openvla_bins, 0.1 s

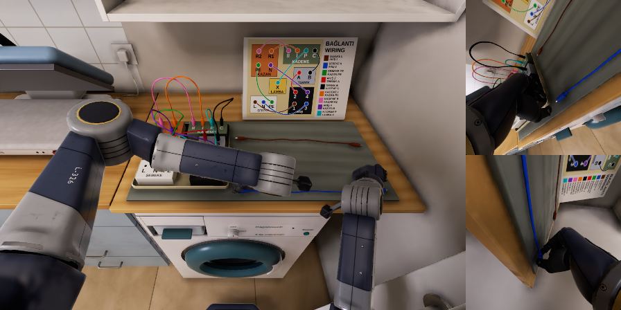R 425 102 618, 80 39 46, -1 -75 66, 1, tips 15 36 125, 15 60 127, 6 44 74, -10 40 66, -21 39 59. L 7 80 590, -38 62 69, 1 75 -66, 12, tips 15 -28 124, 15 -66 125, 6 -44 74, -10 -40 66, -21 -39 59. Base. Head 0 48. Camera 1450, 0 -67 -75

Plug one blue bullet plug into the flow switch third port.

128 128 128 128 128 128 0 129 136 126 130 120 125 128 128 127 128 128 127 128 129 127 128 128 128 128 128 128 30 128 128 128 128 128 128 128 128 128 128 128 128 128 128 128 128 128 128 128 128
